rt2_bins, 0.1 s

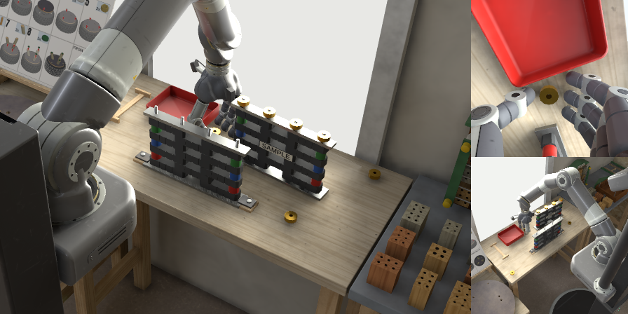R 666 96 865, 0 0 -100, 94 -34 0, 43, tips 0 -34 176, 30 32 178, 0 32 178, -30 32 178. Base. Camera -554 -716 1975, 66 40 -63, 56 -83 6

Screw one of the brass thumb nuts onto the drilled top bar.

0 128 128 128 128 128 128 202 128 132 128 128 124 128 128 124 128 128 124 128 128 128 128
